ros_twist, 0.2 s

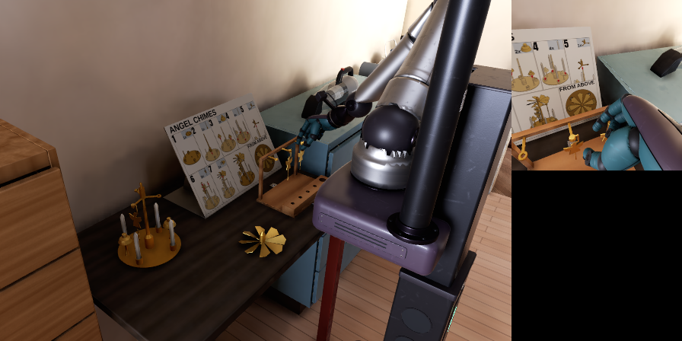R 417 -243 177, 34 41 -85, 77 -64 0, 16, tips 15 25 124, 15 68 126, 6 44 74, -10 40 66, -21 39 60. Base. Camera -196 796 740, 53 -69 -49, -79 -62 2

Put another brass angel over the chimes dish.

twist: {linear: {x: 0.042, y: 0.057, z: -0.116}, angular: {x: 0.00, y: 0.00, z: 0.00}}
gripper: {position: 0.016}
thumb: {thumb_x: 0.000, thumb_y: 0.000, thumb_z: 0.000}
index: {index_x: 0.000, index_y: 0.000, index_z: 0.000}
middle: {middle_x: 0.000, middle_y: 0.000, middle_z: 0.000}
ring: {ring_x: 0.000, ring_y: 0.000, ring_z: 0.000}
little: {little_x: 0.000, little_y: 0.000, little_z: 0.000}
cmd_vel: {linear: {x: 0.000, y: 0.000}, angular: {z: 0.00}}
